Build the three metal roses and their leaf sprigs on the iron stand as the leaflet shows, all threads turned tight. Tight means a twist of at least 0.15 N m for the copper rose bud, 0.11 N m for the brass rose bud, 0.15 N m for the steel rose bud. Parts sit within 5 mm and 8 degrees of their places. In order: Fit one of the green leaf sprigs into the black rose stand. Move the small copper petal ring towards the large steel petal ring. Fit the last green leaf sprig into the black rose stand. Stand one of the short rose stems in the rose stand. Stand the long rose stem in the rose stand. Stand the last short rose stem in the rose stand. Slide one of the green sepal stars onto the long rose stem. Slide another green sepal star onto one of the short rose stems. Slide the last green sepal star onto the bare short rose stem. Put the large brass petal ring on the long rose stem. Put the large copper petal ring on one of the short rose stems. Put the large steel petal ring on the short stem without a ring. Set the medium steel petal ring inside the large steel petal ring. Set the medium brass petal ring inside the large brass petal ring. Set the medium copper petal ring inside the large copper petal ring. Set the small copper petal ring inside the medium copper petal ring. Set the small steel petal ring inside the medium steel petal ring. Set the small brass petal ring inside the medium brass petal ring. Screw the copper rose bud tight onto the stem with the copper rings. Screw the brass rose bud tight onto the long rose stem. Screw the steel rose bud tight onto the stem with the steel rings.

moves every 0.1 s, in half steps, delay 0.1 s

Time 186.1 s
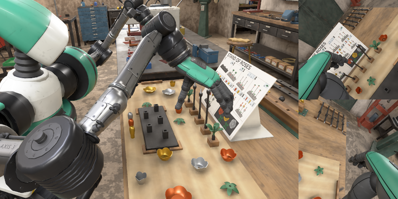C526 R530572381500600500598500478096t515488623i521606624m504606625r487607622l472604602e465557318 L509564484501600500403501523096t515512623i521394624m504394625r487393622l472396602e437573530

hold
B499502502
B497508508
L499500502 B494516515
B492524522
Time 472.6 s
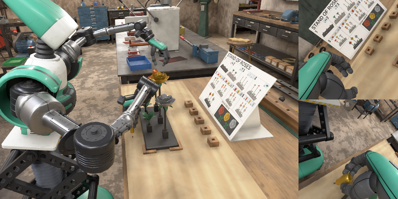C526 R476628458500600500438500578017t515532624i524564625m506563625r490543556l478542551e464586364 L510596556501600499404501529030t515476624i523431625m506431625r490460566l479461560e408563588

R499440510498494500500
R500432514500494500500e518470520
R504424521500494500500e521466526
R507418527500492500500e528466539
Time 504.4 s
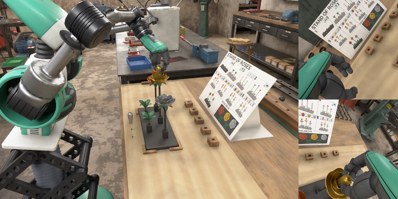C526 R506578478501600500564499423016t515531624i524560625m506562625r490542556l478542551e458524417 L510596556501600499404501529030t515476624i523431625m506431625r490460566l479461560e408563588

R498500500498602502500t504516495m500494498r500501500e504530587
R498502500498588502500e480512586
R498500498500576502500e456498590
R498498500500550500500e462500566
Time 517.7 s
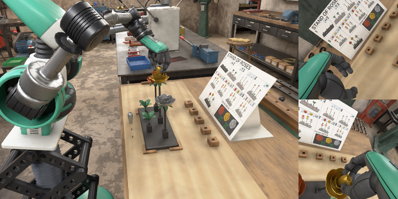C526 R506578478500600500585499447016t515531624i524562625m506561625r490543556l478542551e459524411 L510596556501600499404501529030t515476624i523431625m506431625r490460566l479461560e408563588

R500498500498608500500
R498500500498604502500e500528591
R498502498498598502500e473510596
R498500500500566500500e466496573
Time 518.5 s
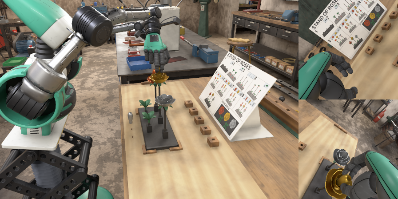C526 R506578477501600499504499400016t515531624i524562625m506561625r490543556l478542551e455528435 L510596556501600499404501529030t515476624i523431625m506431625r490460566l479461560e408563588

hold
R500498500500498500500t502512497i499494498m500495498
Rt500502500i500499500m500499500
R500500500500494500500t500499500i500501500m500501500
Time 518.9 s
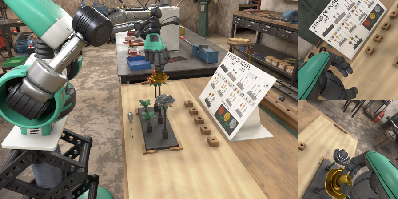C526 R506578478500600499505499400016t515531624i524562625m506561625r490543556l478542551e455527435 L510596556501600499404501529030t515476624i523431625m506431625r490460566l479461560e408563588

R498500500500488500500t500499500i500501500m500502500e504498486
R498500500500470500500t500498499i500502499m500502499e511496469
R500502498500436502500t500498500i500502500m500502500e523496436
R500500498500410500500t500497500i500504500m500503500e524492412
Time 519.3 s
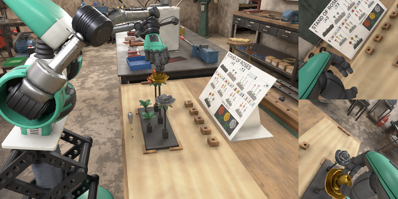C526 R506578478500600499521498402021t515528624i525564625m506564625r490543556l478542551e457527428 L510596556501600499404501529030t515476624i523431625m506431625r490460566l479461560e408563588

R500498498500398498500m500504500r500499502l500499501
R500496500500396498500t500498500i499502500m500503500r500499504l501498503
R498498500500396500500i499501500r500497504l501498506
R498500500500396500500m500501500r500499506
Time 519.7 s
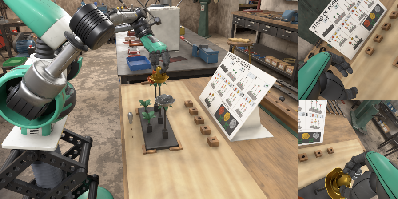C526 R506578478501600499580499441027t515526624i524568625m506568625r490541559l478540553e460525409 L510595556501600499404501529030t515476624i523431625m506431625r490460566l479461560e408563588

R500500500500396500500
R500500500500396500500r500501503l500500502e507532400
R500500500500398502500r500500502l500500502
R500500500500398502500r500500502
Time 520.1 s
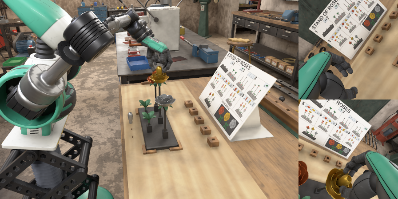C526 R506578478501600498599499511028t515525624i524568625m506568625r490541564l479540558e462531389 L510596556501600499404501529030t515476624i523431625m506431625r490460566l479461560e408563588

R500500500502396502500e514560431
R500500498502396502500r500500501l500499501
R502500498502396502500
R502502498500396502500
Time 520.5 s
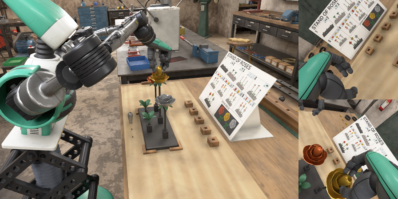C526 R506578478501600498566501575028t515525624i524568625m506568625r490540566l478539560e466544379 L510596556501600499404501529030t515476624i523431625m506431625r490460566l479461560e408563588

R502502500500396502500e531556513
R500502502502396502500
R500500502502396502500
R500500502500396502500e534530574
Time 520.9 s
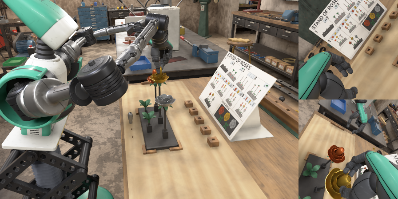C526 R506578478501600499498501600028t515525624i524568625m506568625r490540566l478539560e473555385 L510596556501600499404501529030t515476624i523431625m506431625r490460566l479461560e408563588

R500500502498394502500
R498500502498410502500
R496502502500448504500
R498500500
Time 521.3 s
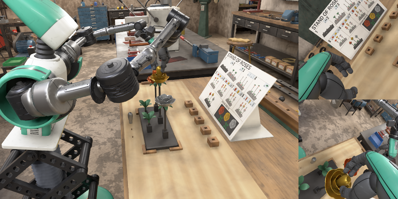C526 R506578478501600499436501577028t515525624i524568625m506568625r490540566l478539560e477558400 L510596556501600499404501529030t515476624i523431625m506431625r490460566l479461560e408563588

hold
R498500498498500500500
Rt500503500i500496500m501497500
R500500502t500504500m501496500
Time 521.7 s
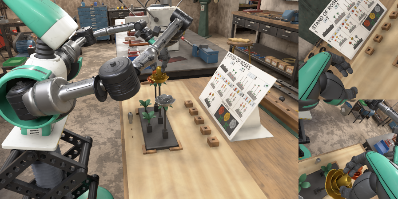C526 R506578478500600499434501575028t515525624i524568625m506568625r490540566l478539560e477558401 L510595556501600499404501529030t515476624i523431625m506431625r490460566l479461560e408563588

R502498502500502500500i500496500
R502498500500504500500t500504500i500496500m500496500
R500498500500508500500i500496500m500496500
R498498500500514500500i500499500m499500500e494496479
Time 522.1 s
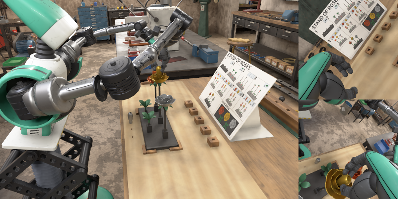C526 R506578478500600499436501576020t515529624i524563625m507564625r490540566l478539560e477557400 L510596556501600499404501529030t515476624i523431625m506431625r490460566l479461560e408563588

R498500500500532500500t502517494i499493497m499494497r500500498l501501498
R498500498500566500500t504529488i498487495m499488494r500500497
R498498498500592498500t504528489i498486495r500500497l501500497e475482417
R498498498502604498500i497485495m500487495r500500497l501500497
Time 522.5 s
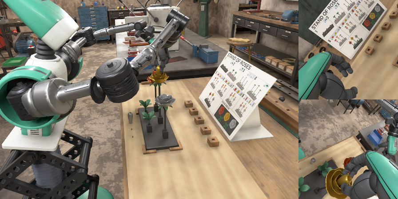C526 R506578478500600498464502593015t514533623i524562625m506562624r490540564l479540558e474556389 L510596556501600499404501529030t515476624i523431625m506431625r490460566l479461560e408563588

R498498500502606498500r500500497e461460431
R498498500502608500500t504525490i497486495m500488495r500500497l500500498
R500498502502592500500t504523492i498487496m499489496r500500497l500500498
R502498502502552498500t504521492i498488496m499490496l500500498e481466492
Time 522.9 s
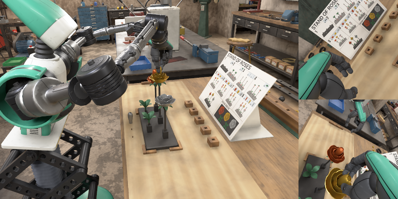C526 R506578478500600499537501593016t514532624i524562625m507562624r490540560l479539555e467547378 L510596556501600499404501529030t515476624i523431625m506431625r490460566l479461560e408563588

Rt504520493i498489496m499491496r500501498l500501498
Rt504518494i498490497m500492497r500501498l500501498
R500498500500500500500t504517494i498491497m500493497
R498498500500502500500t505524491i498487495m500490495r499501499l500501499
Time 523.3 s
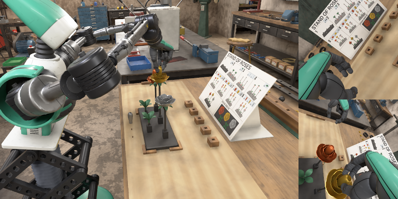C526 R506578478501600499550500587016t514532624i524562625m506562625r491541557l479540552e466545378 L510596556501600499404501529030t515476624i523431625m506431625r490460566l479461560e408563588

R498498500500506500500t506533485i497482493m499485493
R498498500500512500500t506534484r499502499
R500498500500520500500t506535483i496481492m499483492
R500498500500536500500t506534484i496480492
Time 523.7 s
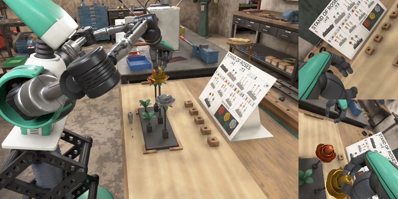C526 R506578478500600499555500583015t514533623i524562625m505562624r490542556l478541551e466544378 L510596556501600499404501529030t515476624i523431625m506431625r490460566l479461560e408563588

R500498500500566500500
R498500500500592500500e480440536
R498500500500604500500
R500498500500606500500e484438575
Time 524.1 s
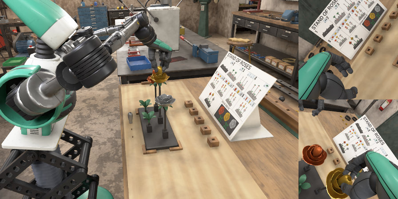C526 R506578478500600500589500547014t515532624i522562625m504561624r490543556l478541551e462534384 L510595556501600499404501529030t515476624i523431625m506431625r490460566l479461560e408563588

R500498500498606500500
R500498500498590500500
R500498500498552498500
hold
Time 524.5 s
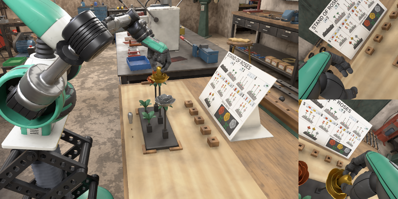C526 R506578478501600500598499482014t514532624i522562625m504561624r490543556l478541551e461527399 L510596556501600499404501529030t515476624i523431625m506431625r490460566l479461560e408563588

hold
hold
Rt506535484
hold
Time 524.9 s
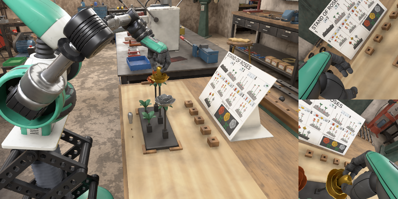C526 R506578478501600499598499479014t513532624i522562625m504561624r490543556l478541551e461527399 L510596556501600499404501529030t515476624i523431625m506431625r490460566l479461560e408563588

R498498498
hold
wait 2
R500498498500504500500
R500498498500510500500e495492511
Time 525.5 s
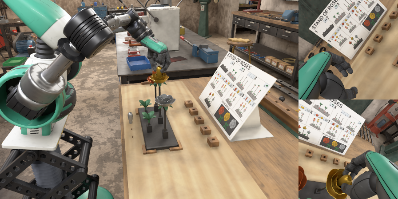C526 R506578478501600499598499479014t513532624i522562625m504561624r490543556l478541551e461527399 L510596556501600499404501529030t515476624i523431625m506431625r490460566l479461560e408563588

R500498500500518500500
R500498500500528500500
R500498500500542500500
R498498498500554500500
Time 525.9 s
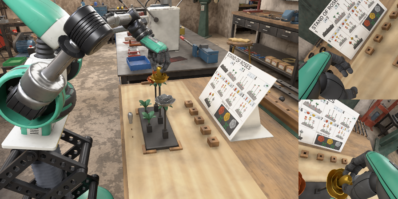C526 R506578478501600499592499460014t511532623i523561625m503561624r490543556l478541551e460525405 L510596556501600499404501529030t515476624i523431625m506431625r490460566l479461560e408563588

R498498500500560500500e496496558
R498498500500558502500
R498498500500538500500
Rt512535484m502483492
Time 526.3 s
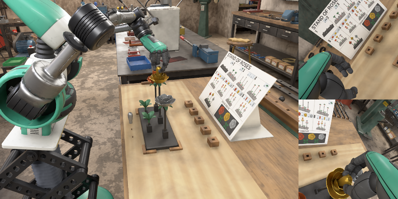C526 R506578478501600499571499430014t508532623i523560625m504561624r490543556l478541551e460525415 L510596556501600499404501529030t515476624i523431625m506431625r490460566l479461560e408563588

hold
hold
R498498500500498502500t510527489i498486494m499487494
R500498500500496502500t503510497i499495498m499495498
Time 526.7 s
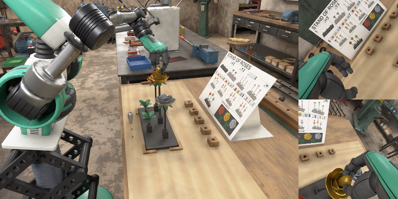C526 R506578478501600499571499430014t509532623i524560625m506562625r490543556l478541551e460525415 L510596556501600499404501529030t515476624i523431625m506431625r490460566l479461560e408563588

R500498500500490500500t499500500i499500500m499500500
R498498498500480500500t499499500i499501500m500501500
R498498498500450500500t500499500i499502500m500502500
R500498498500428500500t500499500i500502500m500503500e500498430
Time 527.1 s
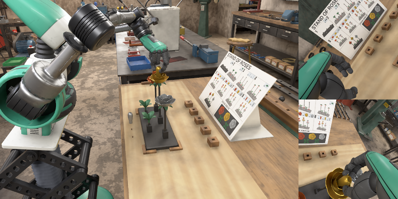C526 R506578478501600499582499443019t508529624i523562625m506564625r490543556l478541551e460525410 L510596556501600499404501529030t515476624i523431625m506431625r490460566l479461560e408563588

R500498500500444500500t501495500i500505500m500506500r500499501l500499501
R498498500t504494500i500506500r500500503l500499504
Rt505496500m501502500r500499504l500499503
Rt504499500i501502500r500498507l501499506
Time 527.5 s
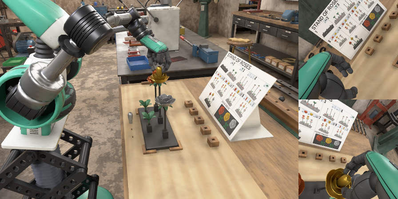C526 R506578478501600499594499465030t512524624i523568625m506569625r490542559l478540554e460525403 L510596556501600499404501529030t515476624i523431625m506431625r490460566l479461560e408563588

Rl501499504
Rt502501500r500499504l501499503
Rr500500502
Rt501504500i500496500m500496500l500500501
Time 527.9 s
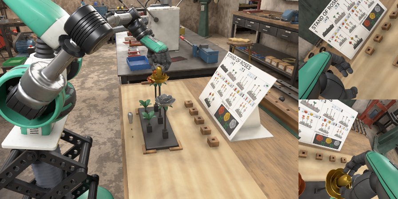C526 R506578478501600499594499465030t515524624i524569625m507568625r490540565l479539559e460525403 L510596556501600499404501529030t515476624i523431625m506431625r490460566l479461560e408563588

R502500500r500500501
Ri500496500m500495500
Rt500503500i500496500m500495500
Ri500496500m500495500
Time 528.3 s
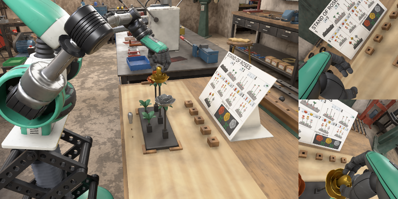C526 R506578478501600499594499465021t515528624i524564625m507563625r490540566l478539559e460525403 L510596556501600499404501529030t515476624i523431625m506431625r490460566l479461560e408563588

Rt500498500i500495500m499500500
R500498500500502500500i500495500m500501500
Rt501508498i499498499m500496498
Rt502521494i498494497m500490496r500500497l501501498
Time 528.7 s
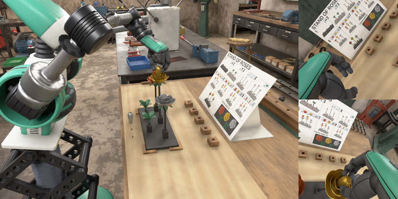C526 R506578478500600499593499464019t515527624i524560625m506562625r490540566l478539559e460525404 L510596556501600499404501529030t515476624i523431625m506431625r490460566l479461560e408563588

R498500498500502500500t502520495
R498500498500508500500t502520494i498491497m499490496r500500497l501501497
R498498500500514500500t502523492i498489496m499488495r500500497
R498498502500526500500t503524491i498488496m499486494l500500498
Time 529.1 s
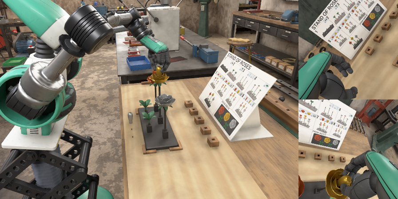C526 R506578477500600499591499460016t514530624i523560625m506561625r490540562l479540556e460525405 L510596556501600499404501529030t515476624i523431625m506431625r490460566l479461560e408563588

R498500500500542500500t504528489i498487495m499485493r500500497l500500498
R498500500500552500500t506531487i498485494m499483492l500500498e496498550
R498498500500556500500t508534485i497484494m499481491r500501497l500501498
R498498500500556500500l500501498
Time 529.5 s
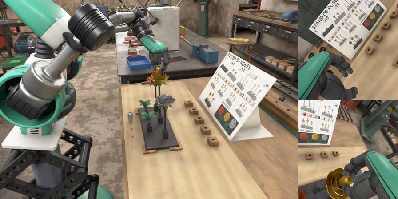C526 R506578478501600499573499432014t511532623i525559625m504561625r490540559l478541554e460525414 L510596556501600499404501529030t515476624i523431625m506431625r490460566l479461560e408563588

R500498498500554500500i496484493r500501498l500501498
R500498498500540500500t511532485r500501498l500501498
R498498498500520500500
hold
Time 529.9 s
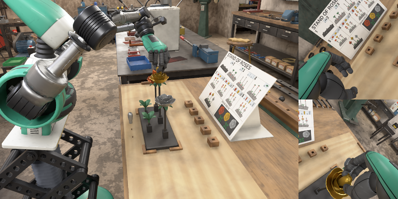C526 R506578478501600499552499414012t509533623i524559625m501560625r490542556l478542551e460527421 L510596556501600499404501529030t515476624i523431625m506431625r490460566l479461560e408563588

Rt513532485i496484493r500502499
hold
Rt507517495i498491497m503490496r499500500
Rt500501500i501500500m500499500r500499500
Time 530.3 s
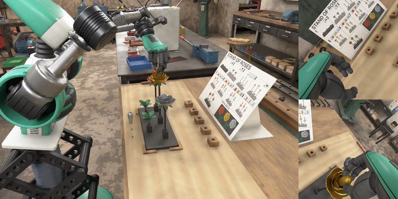C526 R506578478501600499552499414012t509533623i524559625m501560625r490543556l478542551e460527421 L510596556501600499404501529030t515476624i523431625m506431625r490460566l479461560e408563588

Rt500499500i500501500m500501500
Rt500499500i500502500m499501500r500499500
R500500500t501499499m499502499
Rt501498500i500502500m499503500
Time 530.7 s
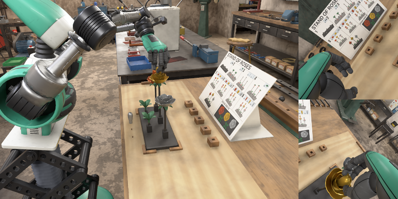C526 R506578477501600499551499414018t508530623i525562625m501562625r490542556l478542551e460527421 L510596556501600499404501529030t515476624i523431625m506431625r490460566l479461560e408563588

Rt503494500i500507500m501507500r500498502l501499503
Rt505495501i499507500m502506500r500499506l500499503
Rm504504500l501498505
Rt503499501r500500503l500500503
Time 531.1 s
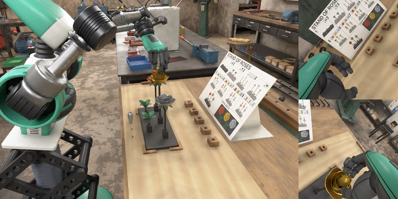C526 R506578477501600499551499414030t513524624i524569625m503568625r490540561l478540555e460527421 L510596556501600499404501529030t515476624i523431625m506431625r490460566l479461560e408563588

R500490500m503501500r500501504l500500503
R498472500l500500502
R496458498500498500500t501500500r500500502e484484500
R490454495500494500500m501500500r500500502l500500501
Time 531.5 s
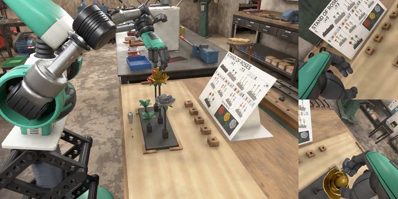C526 R506573477500600499552499414031t514524624i524569625m506569625r490541565l478540558e459525421 L510596556501600499404501529030t515476624i523431625m506431625r490460566l479461560e408563588

R479462488500488500500l500500501
R462478480500480500500r500500501
R444494478500474500500l501499501
R428508480500470500500
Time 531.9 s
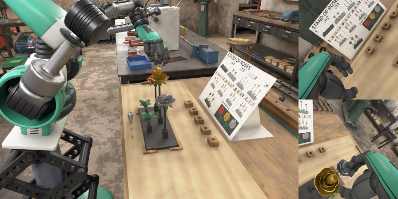C526 R499568474501600499562499422031t515524624i524569625m506569625r490541566l478540559e456521413 L510596556501600499404501529030t515476624i523431625m506431625r490460566l479461560e408563588

R420522493500470500500e483482452
R421534507500470500500e485488470
R427550522500470502500e495496491
R436568533500472502500
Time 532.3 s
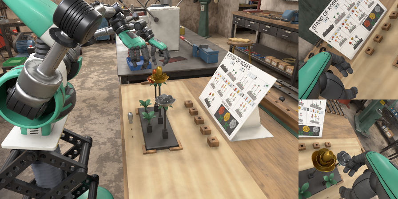C526 R483575475502600499578498437031t515524624i524569625m506569625r490541566l479539559e453519406 L510596556501600499404501529030t515476624i523431625m506431625r490460566l479461560e408563588

R447580538500474502500
R459588542500474500500
R470594539500478500500
R478598534500482502500e519524544
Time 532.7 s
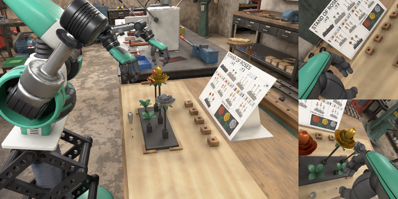C526 R474593483502600499588498453031t515524624i524569625m506569625r490541566l479539559e457522413 L510596556501600499404501529030t515476624i523431625m506431625r490460566l479461560e408563588

R485600527500484502500e519526542
R490600521500488500500e519528542
R492594515502492500500
R497582510502494500500e529544527
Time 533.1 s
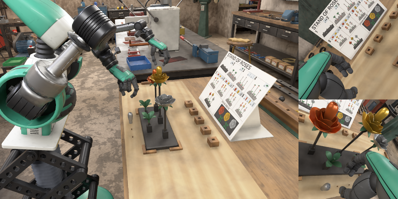C526 R471614487501600499592499461031t515524624i524569625m506569625r490541566l479539559e461528422 L510596556501600499404501529030t515476624i523431625m506431625r490460566l479461560e408563588

R500568504e538558516
R500556500500498500500e537558508
R500536500e526542505
R498516500e512520501
